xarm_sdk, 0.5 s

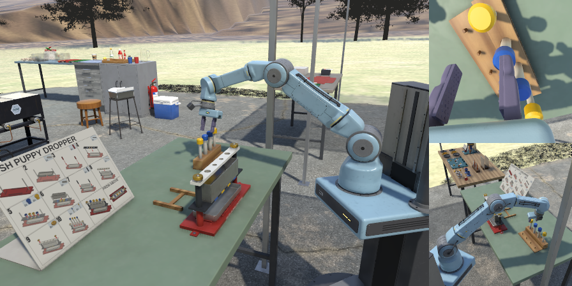R 593 -388 171, 23 22 -95, 67 -74 0, 44. Camera 798 1012 596, -17 -93 -33, -98 19 -2
arm.set_servo_cartesian([592.6, -388.4, 171.5, -179.8, -18.6, 42.0])
arm.set_gripper_position(522)

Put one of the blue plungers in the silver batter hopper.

arm.set_servo_cartesian([597.6, -407.0, 167.3, -180.1, -20.0, 40.0])
